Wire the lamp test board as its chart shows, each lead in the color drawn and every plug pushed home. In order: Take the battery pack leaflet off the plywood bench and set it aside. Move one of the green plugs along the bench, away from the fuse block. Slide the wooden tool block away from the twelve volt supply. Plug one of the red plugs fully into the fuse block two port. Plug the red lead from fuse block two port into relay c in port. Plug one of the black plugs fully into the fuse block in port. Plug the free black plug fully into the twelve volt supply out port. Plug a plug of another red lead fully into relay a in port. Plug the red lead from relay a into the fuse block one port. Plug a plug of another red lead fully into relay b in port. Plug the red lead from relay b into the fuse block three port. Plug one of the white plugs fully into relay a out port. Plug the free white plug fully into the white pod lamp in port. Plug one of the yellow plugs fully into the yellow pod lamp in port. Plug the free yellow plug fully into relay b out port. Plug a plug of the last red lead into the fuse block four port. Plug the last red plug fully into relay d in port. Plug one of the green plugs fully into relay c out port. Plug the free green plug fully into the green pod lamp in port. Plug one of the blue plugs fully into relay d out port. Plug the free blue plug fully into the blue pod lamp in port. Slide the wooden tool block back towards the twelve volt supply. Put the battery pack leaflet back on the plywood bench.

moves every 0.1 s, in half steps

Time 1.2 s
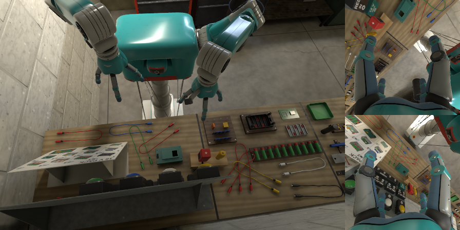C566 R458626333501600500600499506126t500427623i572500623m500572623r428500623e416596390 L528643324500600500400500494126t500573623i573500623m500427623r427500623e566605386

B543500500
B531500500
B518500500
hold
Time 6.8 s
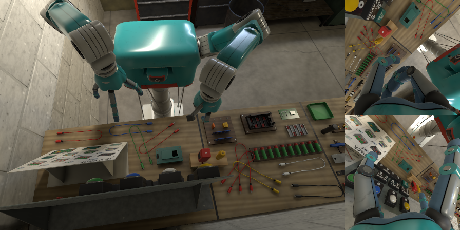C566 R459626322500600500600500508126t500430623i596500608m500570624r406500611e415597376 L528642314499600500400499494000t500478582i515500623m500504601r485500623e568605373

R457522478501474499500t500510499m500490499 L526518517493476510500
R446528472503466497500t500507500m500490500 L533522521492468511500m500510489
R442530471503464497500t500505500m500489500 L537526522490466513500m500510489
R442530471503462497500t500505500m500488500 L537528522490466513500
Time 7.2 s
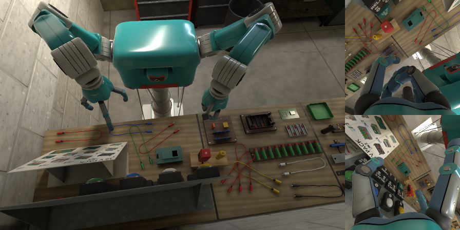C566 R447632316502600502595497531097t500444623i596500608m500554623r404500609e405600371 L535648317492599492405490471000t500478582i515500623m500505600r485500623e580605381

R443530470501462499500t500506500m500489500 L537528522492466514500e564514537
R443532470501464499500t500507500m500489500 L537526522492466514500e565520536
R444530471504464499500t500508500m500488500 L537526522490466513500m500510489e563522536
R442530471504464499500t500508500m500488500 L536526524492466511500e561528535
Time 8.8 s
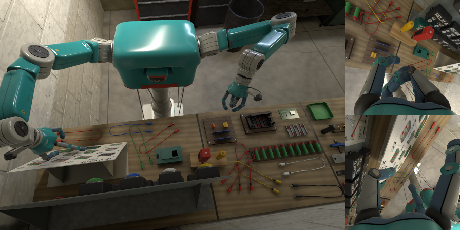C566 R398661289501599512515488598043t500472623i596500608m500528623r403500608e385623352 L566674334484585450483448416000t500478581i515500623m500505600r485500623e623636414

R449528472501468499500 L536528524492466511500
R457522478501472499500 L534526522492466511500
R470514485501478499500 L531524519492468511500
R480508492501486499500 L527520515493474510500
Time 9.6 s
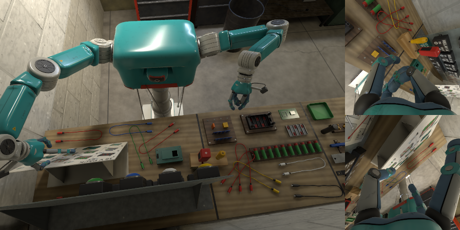C566 R387667283499599514491486599043t500472623i596500608m500528623r403500608e387631346 L577683339493578438520441422000t500478581i515500623m500505600r485500623e627653426

hold
L501498501
L500498503
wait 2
Lm500510489
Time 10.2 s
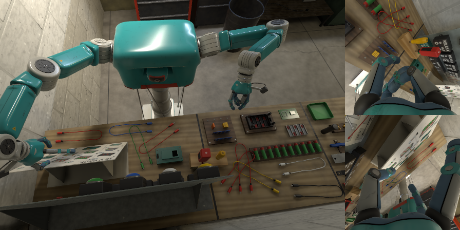C566 R387667283499599514491486599043t500472623i596500608m500528623r403500608e387631346 L577683339494579439519441422000t500478581i515500623m500506599r485500623e627653426

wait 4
R499496501
R500494503
hold
hold
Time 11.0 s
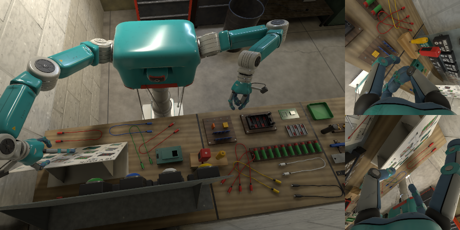C566 R387667283499599514491486599043t500472623i596500608m500528623r403500608e387631346 L577683339494579439519441422000t500478581i515500623m500506600r485500623e627653426

hold
R506512494499498501500
R511526489
R515534484501498501500 Lm500510489
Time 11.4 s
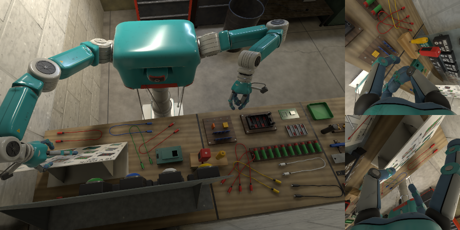C566 R388671282498599514490486599043t500472623i596500608m500528623r403500608e387632346 L577683339494579439519441422000t500478581i515500623m500506600r485500623e627653426

R515536481500498500500
R517538483
R514538486500498500500
R510538490500498500500
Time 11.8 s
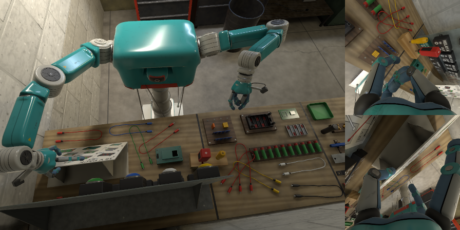C566 R392680278498599514489486598043t500472623i596500608m500528623r403500608e389636342 L577683339494579439519441422000t500478581i515500623m500506600r485500623e627653426

R507536493
R501534499
R499530501
R500526503
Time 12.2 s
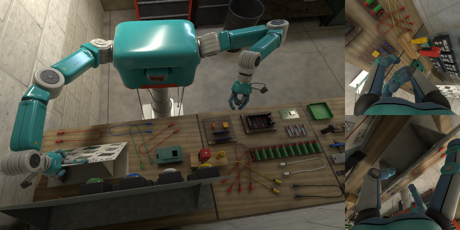C566 R392687277498599514489486598043t500472623i596500608m500528623r403500608e388639342 L577683339494579439519441422000t500478581i515500623m500506599r485500623e627653426

R500522503
hold
R500504500i499500501r502500502
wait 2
Rt500505500i500500501m500496500
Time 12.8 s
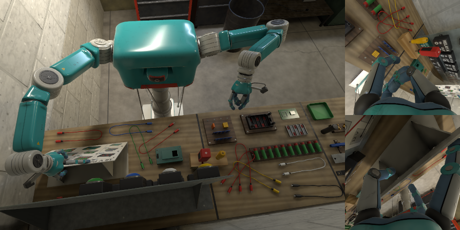C566 R392689277498599514488486598043t500472623i596500608m500528623r402500607e386640342 L577683339493579439519441422000t500478581i515500623m500506600r485500623e627653426

Rm500495500
Rt500506500m500495500r501500501
Rt500506500m500495500r501500501
Rt500505500m500495500
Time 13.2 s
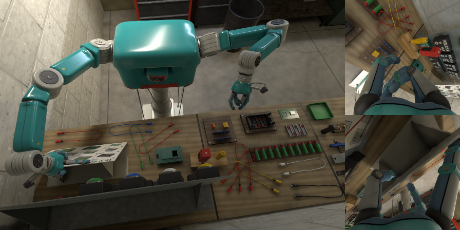C566 R392690277498599514489486598031t500478623i597500608m500523623r402500607e386640342 L577683339494579439519441422000t500478581i515500623m500506599r485500623e627653426

Rt500506500m500495500
Rt500505500m500495500
Rt500505500m500495500
Rt500506500m500495500
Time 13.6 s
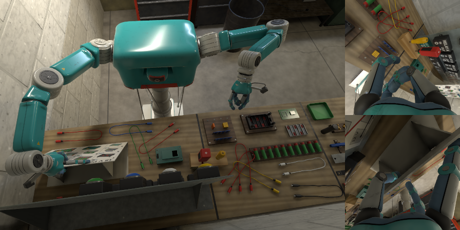C566 R392690277498599514489486598019t500485623i597500608m500518623r403500607e386640342 L577683339494579439519441422000t500478581i515500623m500506600r485500623e627653426

Rt500506500m500494500
Rt500506500m500494500
Rt500506500m500494500
Rt500506500m500494500
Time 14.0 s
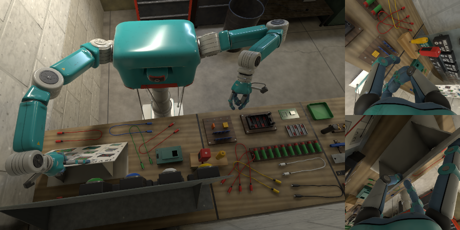C566 R392690277498599514489486598007t500492624i597500608m500512624r403500608e386639342 L577683339494579439519441422000t500478581i515500623m500506600r485500623e627653426

Rt500500499m500494499
Rm500494500
Rt500506497m500495497
Rt500517491i497500503m500482488r503500503
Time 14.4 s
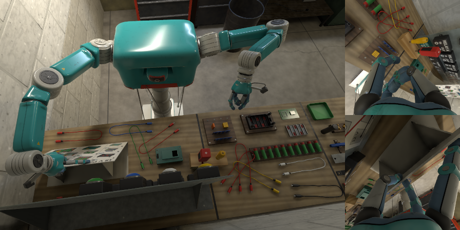C566 R392690277498599514489486598001t500492624i597500608m500506624r403500608e386639342 L577683339494579439519441422000t500478581i515500623m500506599r485500623e627653426

Rt500526483i495500504m500471475r505500505
Rt500529478i495500505m500467468r507500506
R500494500m500468469
R500478500m500469470
